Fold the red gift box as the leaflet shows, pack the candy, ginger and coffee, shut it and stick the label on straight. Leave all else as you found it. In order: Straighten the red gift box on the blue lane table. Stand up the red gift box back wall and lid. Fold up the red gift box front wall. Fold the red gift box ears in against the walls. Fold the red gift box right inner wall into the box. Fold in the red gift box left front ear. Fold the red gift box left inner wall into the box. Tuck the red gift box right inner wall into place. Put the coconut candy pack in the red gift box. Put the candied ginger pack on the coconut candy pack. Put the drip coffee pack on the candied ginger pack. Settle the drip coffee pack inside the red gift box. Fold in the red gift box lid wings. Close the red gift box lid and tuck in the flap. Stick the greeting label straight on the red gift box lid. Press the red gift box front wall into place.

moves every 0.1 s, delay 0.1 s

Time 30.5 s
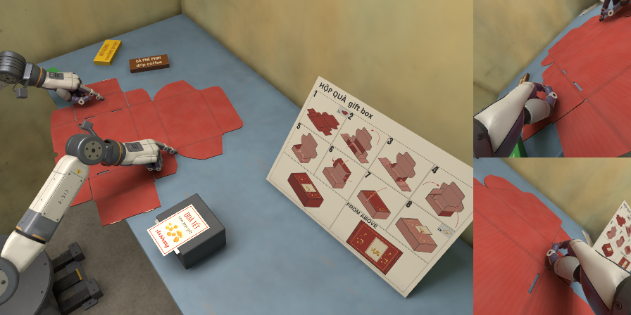C549 R437702421518598511584479549000t538583586i521617619m505540564r490537559l479538554e372683332 L371702485521598506407522470000t538417586i522387621m506460564r490462559l479462555e268701490

Le510517460
Le511515459
Le510511465
hold
hold
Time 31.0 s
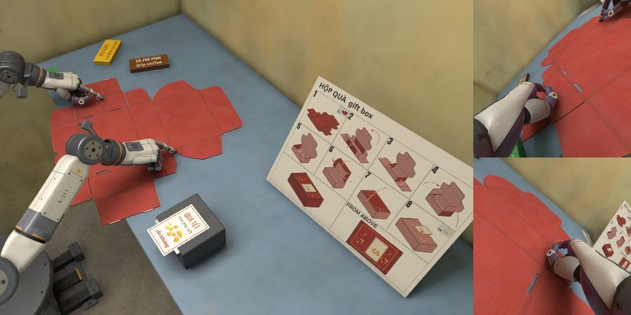C549 R438702421518598511584479550000t538583586i523617619m505540564r490537559l479538554e372683332 L372702485521598506407522470000t538417586i521388621m506460564r490462559l479462555e272708472

hold
L510495509e510492516
L520487518500498502500e522485526
L530488528500497501500
L534494530500496501500
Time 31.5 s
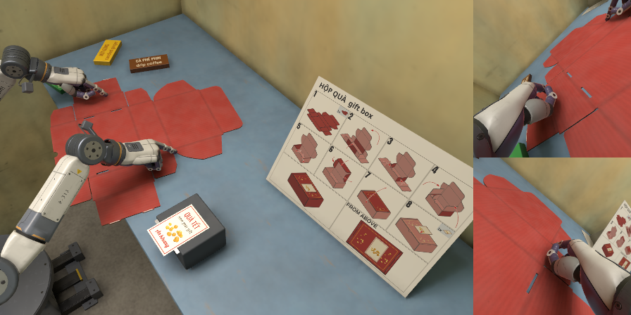C549 R438702421518598510584479550000t538583586i523617619m505540564r490537559l479538554e372683332 L376699489520598507408521468000t538417586i521391623m506460564r490462559l479462555e276706475

L535501531500496500500
L532505528500496500500
L521511518
L508513507
L499510496e492504500
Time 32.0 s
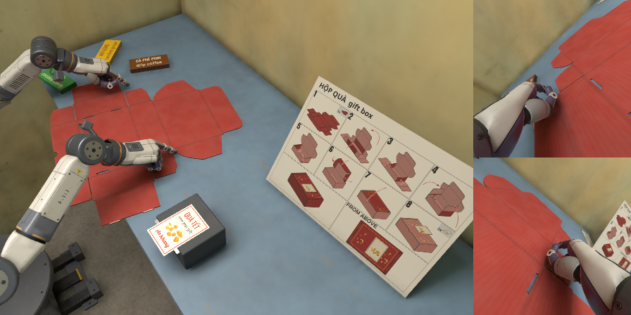C549 R438702421518598511584479550000t538583586i523616619m505540564r490537559l479538554e372683332 L390700501519598507409520463000t538417586i521391623m506460564r490462559l479462555e289700480

L495505490e490503501
L494503487e492503500
L494502487
L496502490
hold
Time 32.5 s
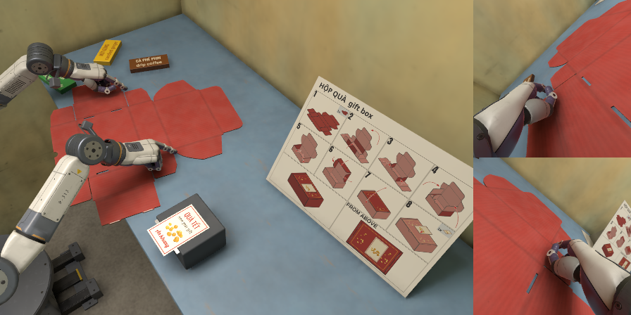C549 R438702421518598511584479550000t538583586i523617619m505540564r490537559l479538554e372682332 L388702497520598508409521463000t538417586i521389622m506460564r490462559l479462555e285701480

L500502499
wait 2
R504502498 L497502497500502500500
R507502497500501500500 L494502494500504501500
R507502496 L490502491500504501500
L488502489
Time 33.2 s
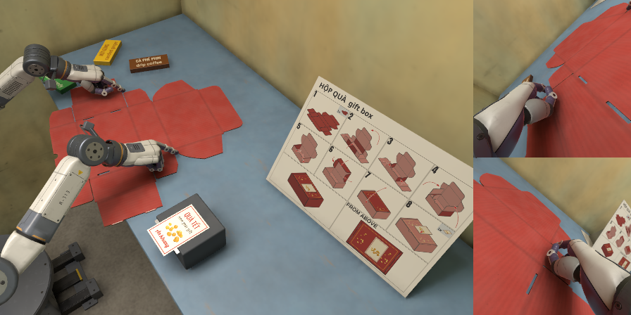C549 R439703420519598511584478549000t538583586i523616620m505540564r490537559l479538554e372682332 L386702495520598508408521466000t538417586i521388622m506460564r490462559l479462555e283702480

R501501498 L485502488499502501500
R499501499 L484502488
R498501501 L482502488500502501500
R498501502 L482502489
R497501502500499501500 L483501490
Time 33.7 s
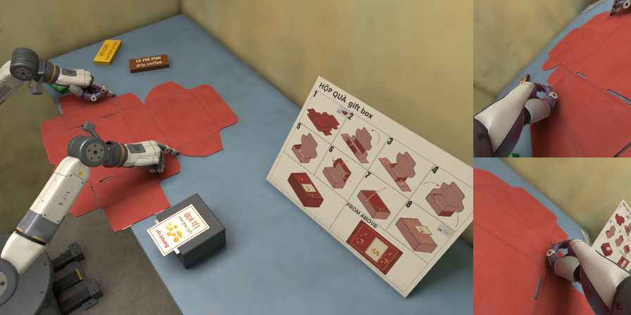C549 R439703420519598511585478549000t538583586i523616619m505540564r490537559l479538554e372682331 L378702489520598507407521469000t538417586i521387621m506460564r490462559l479462555e278704478

R497501502 L484501491
R498501502 L487502492499501501500
R498501502 L489502493
hold
L497502498
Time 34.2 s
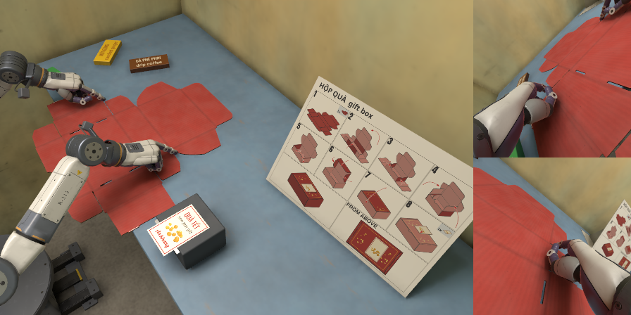C549 R438703421518598511584479549000t538583586i522616619m505540564r490537559l479538554e372683331 L372702485520598506407521470000t538417586i521387621m506460564r490462559l479462555e272706477

hold
hold
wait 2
Le502502494
Le506506481
L500501500e509508470
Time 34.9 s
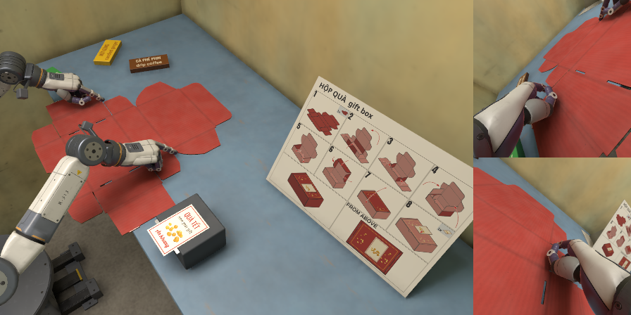C549 R438703421518598511584479549000t538583586i522616619m505540564r490537559l479538554e372683332 L371702484520598506407521469000t538417586i521387621m506460564r490462559l479462555e271707476

Le511508465
Le512507465
Re503497499 Le509504475
hold
hold
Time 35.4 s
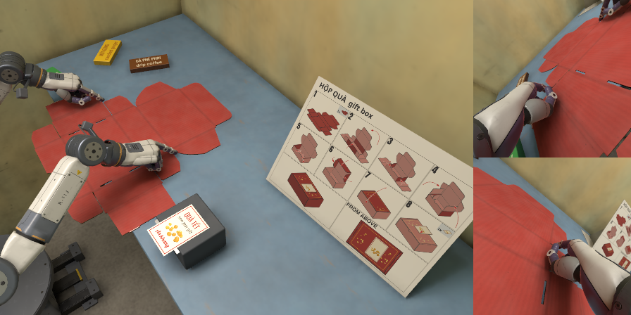C549 R438703421518598511584479549000t538583586i522617619m505540564r490537559l479538554e372682331 L371702484520598506407521470000t538417586i521387621m506460564r490462559l479462555e276710461

R501499501 L501500501
R503489501 L501490503e504496517
R502479501499499500500 L502480506500501501500e506490535
R485480505500497500500 L501480513501506501500e503486545
R464489508500495499500 L501487519500510502500e501486541
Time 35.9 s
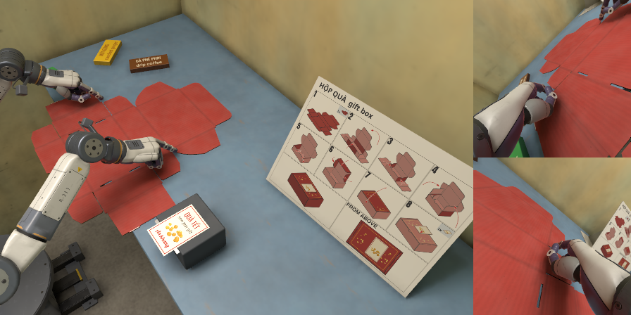C549 R439699421518598511584479550000t538583586i523614620m505540564r490537559l479538554e374681332 L372699485520598506407521470000t538417586i521391623m506460564r490462559l479462555e277709467

R451497511501493499500 L501494522499513503500
R450498511501493499500 L501495523499514503500
R451499512501493500500 L502495523500514503500
R450499512500492500500 L502495523500514503500
R450498512500492499500 L503495523500513503500
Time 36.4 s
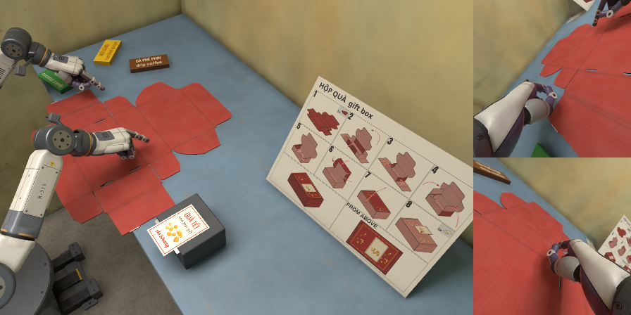C549 R418696426518597514578477558000t538583586i523614621m505540564r490537559l479538554e370684329 L372695495516599503402516490000t538417586i521391623m506460564r490462559l479462555e278702483

R450498512501493499500 L503496524500513503500
R452498512501493499500 L504496523500513502500
R451498512501493500500 L504496523499514502500
R451498512500493500500 L505495523500514503500
R454499512500493500500e494507510 L505495521500513503500
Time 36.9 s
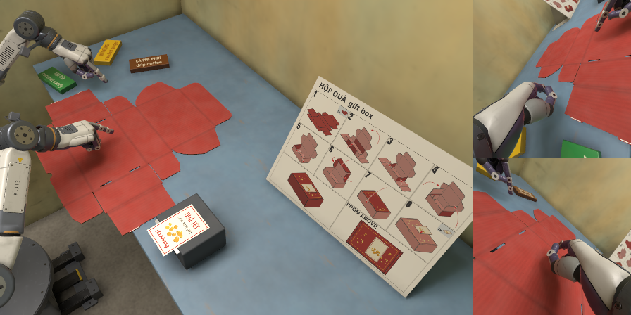C549 R393695432518597517570475567000t538583586i523614621m505540564r490537559l479538554e366689331 L374692506511599499401511513000t538417586i521391623m506460564r490462559l479462555e282694494

R471499508 L504497513500508502500
R488499503500498500500 L502499505
hold
L500500500
hold
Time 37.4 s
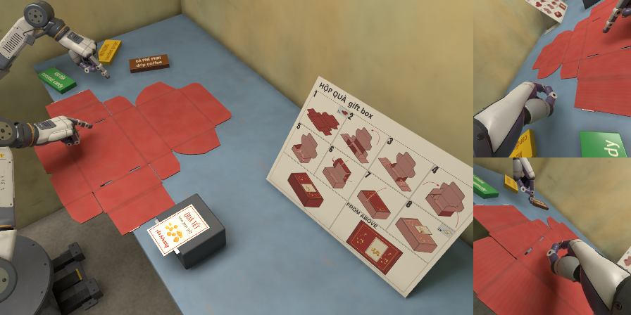C549 R380694435517597519565475571000t538583586i523614621m505540564r490537559l479538554e364691334 L375691512508600498404508525000t538417586i521391623m506460564r490462559l479462555e285689498

Rt501500501i500501499m500500501
Rt507505499i501506497m500497515r500498504l500500501
Rt514513496i502517489m499520552r499503534l501498514
Rt516519489i503525481m499575559r495543561l494515542
Rt511516487i503520483m499611525r492601540l484558546
Rt503510490i502514487r493600511l478583519
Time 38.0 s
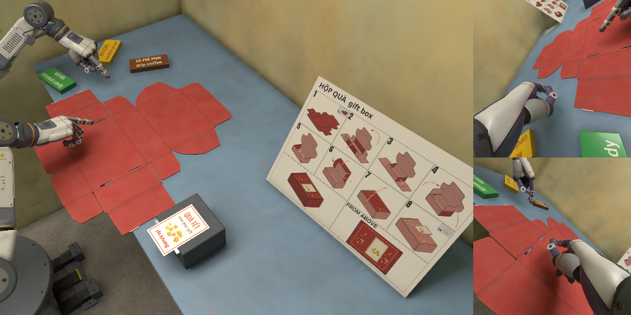C549 R381694435517597519565475571000t553594584i525628612m505556615r490539593l480535570e364691334 L375691512508600498403508525000t538417586i521391623m506460564r490462559l479462555e285689498

Ri501505494m500544480l485568495
Ri500503496m500511491r500518488l495536481
Ri500503496m500507493r500509491l501511490
Rt500500501i500502497m500506494r500507493l501506494 Li502488494
Rt500499502 Li502490495
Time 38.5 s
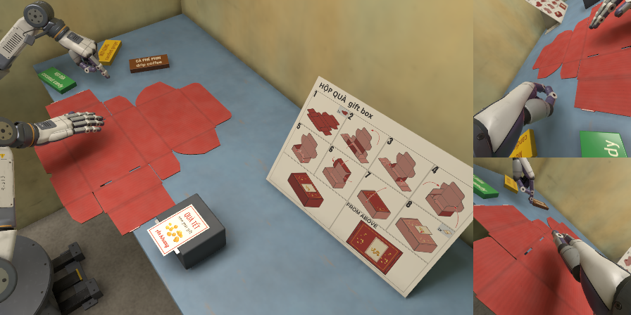C549 R381694435517597519565475571027t555604574i526642598m504649607r483639603l460620588e364691334 L375691512508600498403508525000t538417586i521391623m506460564r490462559l479462555e285689498

Rt500500501 Li503491495
Li502491494
Rt500501499 Li502490493
Rt498501499 Li501489492
Rt497501499 Li501489491
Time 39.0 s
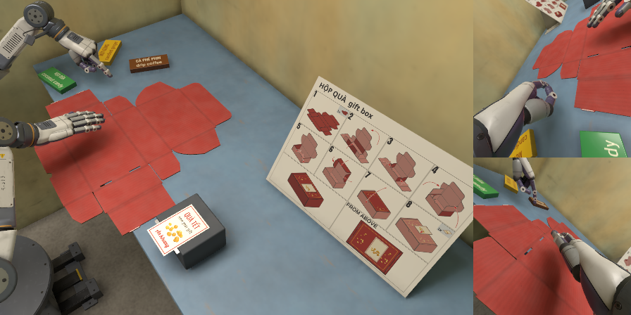C549 R381694435517597519565475571030t556604575i526643597m504654602r482645597l460623585e364691334 L375691512508600498403508525000t538417586i525376614m506460564r490462559l479462555e285689498

Rt501500500 Li501489490
Rt501500500 Li501489490
Li501491491
hold
Rt501499500
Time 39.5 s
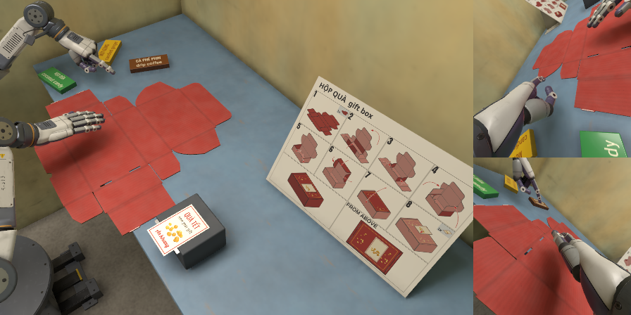C549 R381694435517597519565475571030t556604574i526643597m504654602r482645597l460623585e364691334 L375691512508600498403508525000t538417586i526359600m506460564r490462559l479462555e285689498

hold
R500501500t500499500
Rt500501500
Re497497496 L500501500e499498497
Re496493494 Le496494497
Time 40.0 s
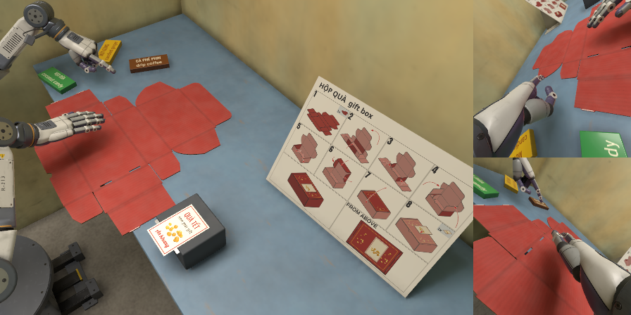C549 R381694435517597519565475571030t556603574i526643597m504654602r482645597l460623585e364691334 L375691512508600498403508525000t538417586i527357597m506460564r490462559l479462555e285689498

R500501500e494489493 Le495491495
Re493488492 Le494490495
Re492486491 Le494488494
Re491484491 Le493486495
Re491484492 Le493485494
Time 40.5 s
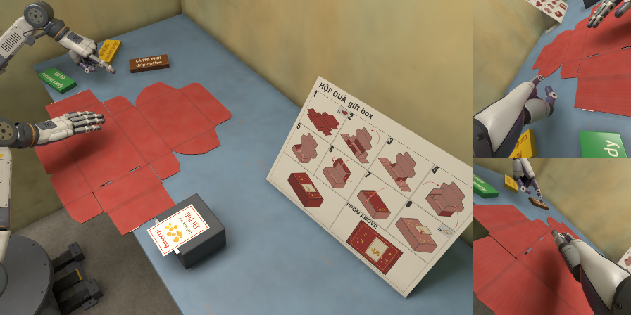C549 R381694435517597519565475571030t556604574i526643597m504654602r482645597l460623585e361686332 L375691512508600498403509525000t538417586i527357597m506460564r490462559l479462555e283685496

R500500500e492484493 Le494486494
Re493485493 L500500500e495487495
R500500500e494486494 Le495488496
Re494489495 Le496490497
R500499500e496492497 Le497492497
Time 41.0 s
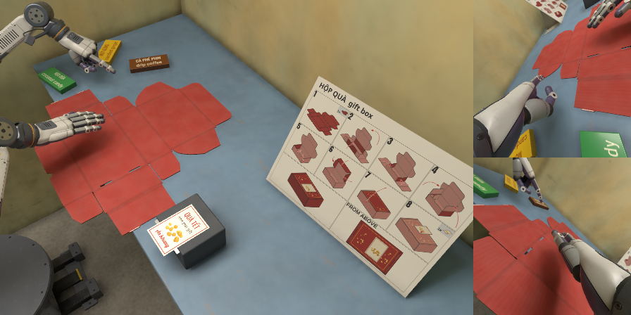C549 R381694435517597519565475571030t556604574i526643597m504654602r482645597l460623585e358678328 L375691512508600498403509525000t538417586i527357597m506460564r490462559l479462555e280678494

Re498495498 L500500500
L500499500
hold
hold
R502516501505500496500 L501501500
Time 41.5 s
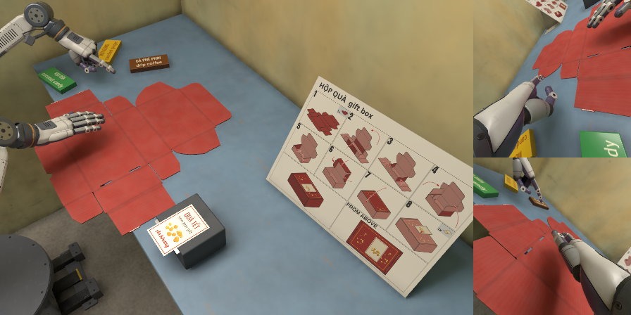C549 R381694435517597519565475571030t556604574i526643597m504654602r482645597l460623585e357676328 L375691512508600498403508525000t538417586i527357597m506460564r490462559l479462555e279675493

R503533501510500492500 L503502499500501499500
R503545500512500490500 L504504498
R504542501511499489500 L504503498500501499500
R503533502509499491500 L504504499
R502523502507500494500 L505504499499501499500
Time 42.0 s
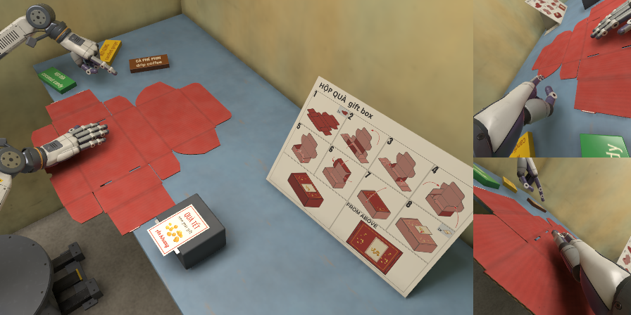C549 R383710436530590533560455566030t556604574i526643597m504654602r482645597l460623585e346681322 L377692512509600498404510526000t538417586i527357597m506460564r490462559l479462555e280676492

R502515502505500496500 L505505499
R501513502505500495500e485507501 L504504498500501498500
R503509502506500492500 L503504499
R504508503507500490500i500499501m500501498 L504505499
R505507503508501489500t500499501 L505505500499500499500
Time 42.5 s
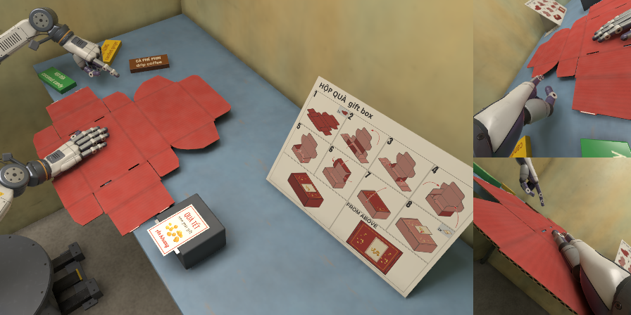C549 R384715438539581543554442561030t555604574i526644596m504654601r482646597l460623585e336685321 L378694511511599497404512527000t538417586i527357597m506460564r490462559l479462555e280676491

R505507503508501489500r500499501 L505504499
R505507503507501489500i500499502m500499501 L504504499500501499500
R505506503506500490500e459511520 L504504499
R505507502505501490500i500499502m500499502r499498502e470508517 L504504500
R505508503505501491500t501499500l500499501e492503509 L504504500499500499500
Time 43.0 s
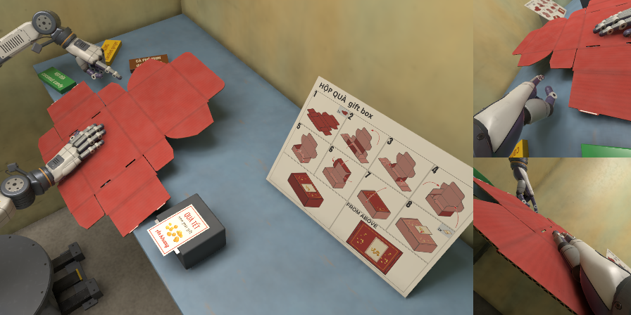C549 R387714440552567553542426552030t553604574i527644597m504654601r483646596l460624584e318691327 L380696510513599497405513528000t538417586i527357597m506460564r490462559l479462555e281676491

R504507503505501491500i500499501m500499502e515498500 L504504499
R503507503504500493500m500498502r499497503e522496495 L504503500
R503507502t503499501l500499500e515498497 L504502500
Rt504499501m501497503e506500500 L513502495500501500500
Rt504499501m501499501r500497504l500499501 L524502488
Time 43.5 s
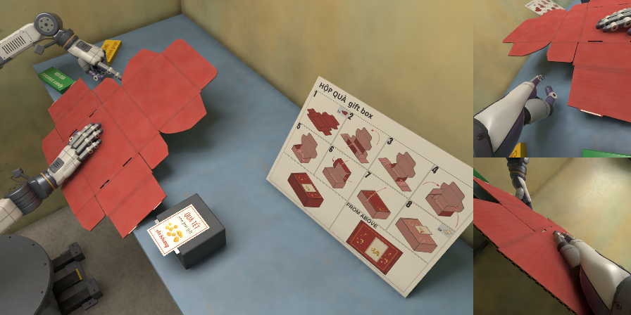C549 R388714441559557557534418546030t553605574i527644596m504654601r482645596l460623584e319691328 L382697510514599496405514528000t538417586i527357597m506460564r490462559l479462555e282676490

Rt504498501m501498501l500498501 L533503483500501500500
L535503481500501500500
Rm501498502l500498501 L534503482500502500500
Rm500498503r501497503 L534503482
Ri500499501l500499502 L534503482501501500500e522485501
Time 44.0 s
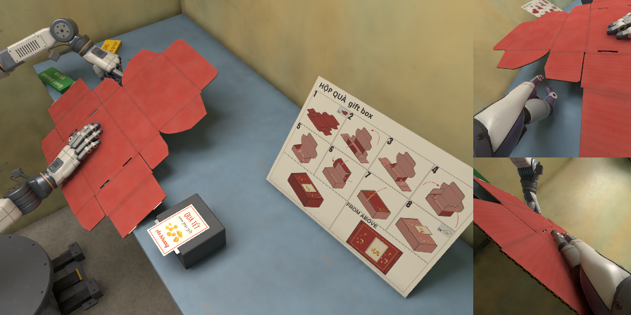C549 R388714441559557557534418546030t557603574i527644597m505653601r481645597l460622584e319691328 L397698501514599495406514530000t538417586i527357597m506460564r490462559l479462555e294673487

Rt501499501r502497503l500500501 L533503482501501500500e519482507
Rm500499501l500499502 L522502490e512486508
Rt500500501l500500501 L510502496
Rl500499502
L501501501
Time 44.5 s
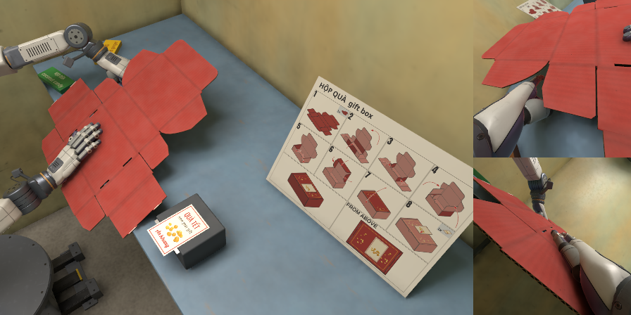C549 R387714441559557557534418546031t558603575i527643597m505653602r482645598l460623585e319691328 L407699495513599496406514531000t538417586i527357597m506460564r490462559l479462555e302667488

Rt501499500r502498503l500499501
Rt499500500
Rl500500501
Ri500499501m499499502r500498502 L502503502
Rt500500501r500499501 L503503502
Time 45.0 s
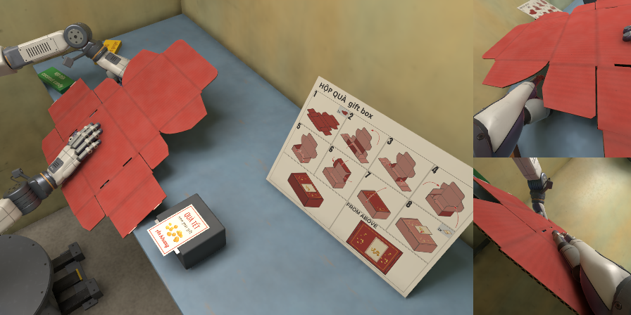C549 R388714441559557557534418546030t554604574i527643597m505653602r483645598l460623585e319691327 L407699495514599496406514531000t538417586i527357597m506460564r490462559l479462555e301667488

Rl500498502
Rt501500500m499500500r500498502l501497503
Rm500498502l501498502
Rt501499500l501500500
Rt500500501m500499501e508498499
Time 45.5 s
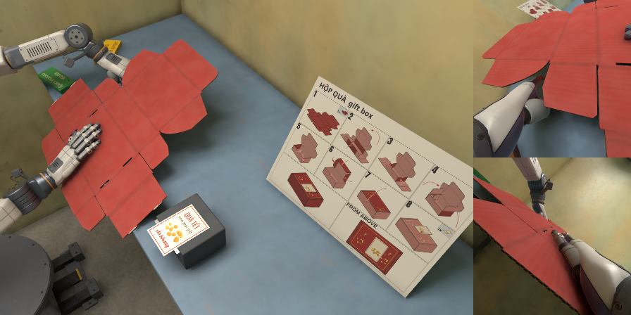C549 R387714441560557557534418546030t556604574i527643597m504653602r482645598l460622586e319691328 L408699495514599496406514531000t538417586i527357597m506460564r490462559l479462555e302667488

R504506501e518496496
Re527493493
Rm500499501e533491492
Re535489494
Ri499500500e534488496
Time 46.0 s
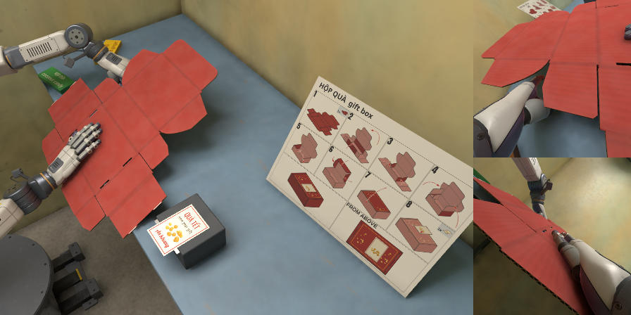C549 R388714441559557557534418546030t555604574i527643597m504653602r483645597l460623585e327689325 L408699495514599496406514531000t538417586i527357597m506460564r490462559l479462555e302667488

Rt501499501
Re512496500
Rl500499500
Rm500499501
hold
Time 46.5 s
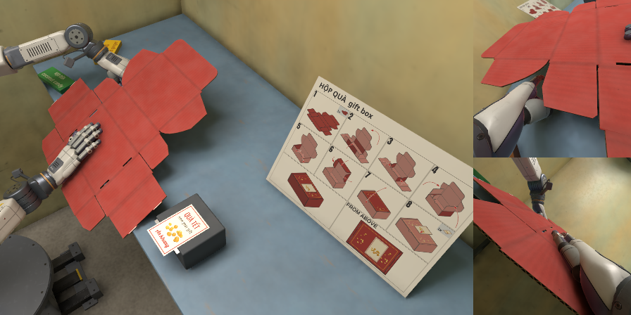C549 R388714441559557557534418546030t555604575i527643597m504653602r483645597l460623585e337686323 L408699495514599496406514531000t538417586i527357597m506460564r490462559l479462555e302667488

Rl499500500
R503507500497501502500r500498502l499501499 L502502501499501498500
R501507499494501507500 L505503502497502493500
R499507498492501511500i500500501l500499501 L508504502495502488500
R499507497491501512500r499498503l500499501 L510504502494502486500
R499506497490501512500l501500500 L509504502495502487500
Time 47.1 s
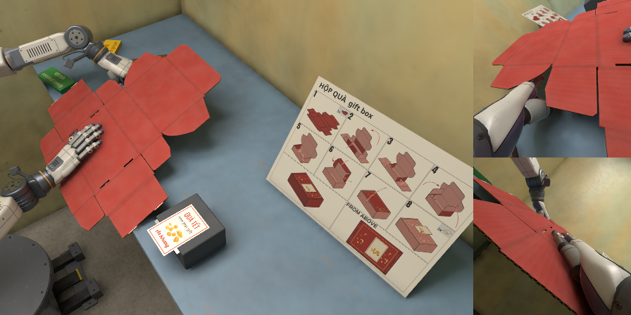C549 R387714440555564554540423550031t555604575i527644596m504654601r483645597l460623584e335686322 L409699496522597492408523533000t538417586i527357597m506460564r490462559l479462555e301668487

R498506497490500512500i500500501m500498502r499497504l500501500 L507503502497502490500
R498506497490500513500r499498503 L505503500498501493500
R497506497490500514500t501500500m500497503r499498502l500499502 L505502500498501494500
R497506496489501513500i501499501m500497504l500499501 L504502499497502494500
R498506496489501512500l500498502 L504502500498502494500
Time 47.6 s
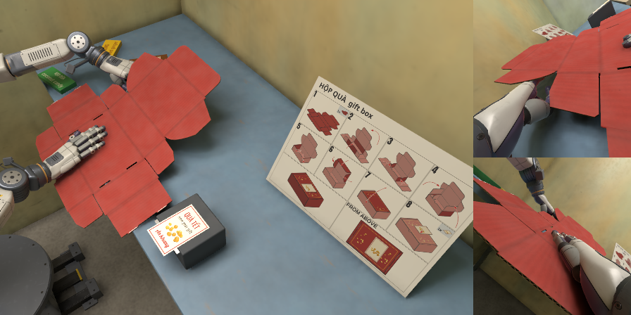C549 R384715438541579545553439559032t556604575i526645596m505655600r482647595l460625583e341683320 L413701496537592486414540533000t538417586i527357597m506460564r490462559l479462555e300670485

R498507496489500510500t501500500r499496504l500499501 L501498497498504496500i501500499
R498507496489500510500i501498502m500495505r500495505l500498502 L495488492499508498500
R498507496490500509500t501499500i501499501m500495505r500494506 L488480488500512500500i501498497
Rt501499501i501498502m500495506l501498502 L483480486501514502500i502497496
Rt499500501i501499500m500495506r500495506 L481484486502515504500i502497497
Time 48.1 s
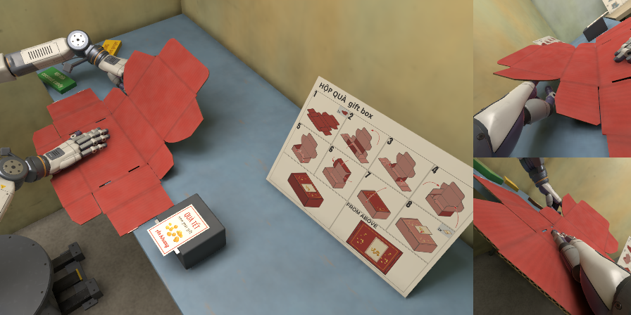C549 R383714436531589534560454566031t557604574i526644596m504654601r482645596l460623585e349679320 L412697493541589480421545541000t538417586i527358597m506460564r490462559l479462555e299670485

Ri501498501r500496505 L481487486504515506500i502499500
R499509498i501499499r500495506 L480489486506515507500t499501500i501503504
Rt500499500i501498500r500495505e506497502 L480489486508514509500t497503501i500504506
Ri502500498l500499501 L480489486510513512500t499506504i499505506
Rt499500500i502500497 L480487486512512514500t500508505
